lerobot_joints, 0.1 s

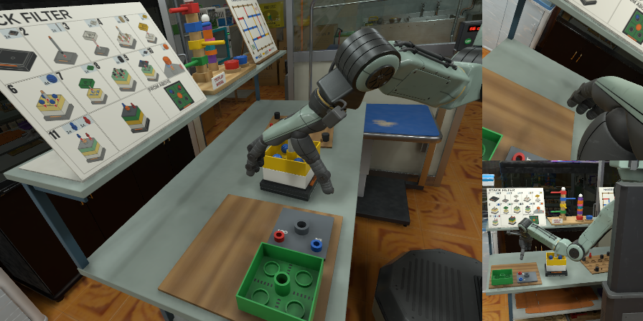R joints -58 29 82 -30 -89 57, 503 505 175, 0 7 -100, 100 -6 0, 115, tips 20 -31 137, 27 138 141, 5 138 142, -16 138 138. Torso joints 796. Base. Camera 316 914 494, 50 -70 -50, -85 -52 -12
{"j1.pos": -57.9, "j2.pos": 29.2, "j3.pos": 82.2, "j4.pos": -29.8, "j5.pos": -88.7, "j6.pos": 56.9, "grip.pos": 100, "thumb_x.pos": 19.7, "thumb_y.pos": -30.9, "thumb_z.pos": 137.1, "index_x.pos": 27.0, "index_y.pos": 137.7, "index_z.pos": 141.2, "middle_x.pos": 5.2, "middle_y.pos": 137.8, "middle_z.pos": 142.1, "ring_x.pos": -15.7, "ring_y.pos": 137.9, "ring_z.pos": 138.3, "t1.pos": 795.8, "forward.pos": 0.0, "left.pos": 0.0, "turn_left.pos": 0.0}

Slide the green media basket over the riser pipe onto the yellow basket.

{"j1.pos": -60.6, "j2.pos": 30.8, "j3.pos": 74.6, "j4.pos": -29.6, "j5.pos": -82.0, "j6.pos": 60.6, "grip.pos": 100, "thumb_x.pos": 19.7, "thumb_y.pos": -26.1, "thumb_z.pos": 139.6, "index_x.pos": 27.0, "index_y.pos": 137.4, "index_z.pos": 141.7, "middle_x.pos": 5.2, "middle_y.pos": 137.5, "middle_z.pos": 142.2, "ring_x.pos": -15.8, "ring_y.pos": 138.1, "ring_z.pos": 138.4, "t1.pos": 795.8, "forward.pos": 0.0, "left.pos": 0.0, "turn_left.pos": 0.0}
